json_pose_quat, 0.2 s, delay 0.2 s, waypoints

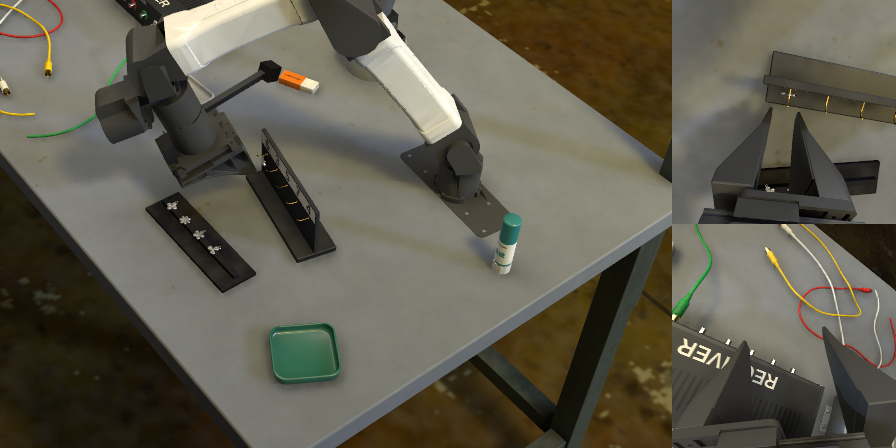R 301 -304 963, 72 9 -69, 54 -69 48, 75. L 326 151 905, -35 4 -94, 14 99 -1, 24. Camera 895 1149 1985, -41 -56 -72, -84 55 5
{"right": {"position": [0.301, -0.304, 0.963], "rotation": [0.119, 0.837, 0.378, 0.377], "gripper": 0.075}, "left": {"position": [0.326, 0.151, 0.905], "rotation": [0.176, -0.067, -0.982, -0.009], "gripper": 0.024}}

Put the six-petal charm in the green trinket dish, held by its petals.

{"left": {"position": [0.310, 0.153, 0.902], "rotation": [0.184, -0.066, -0.981, -0.016]}}
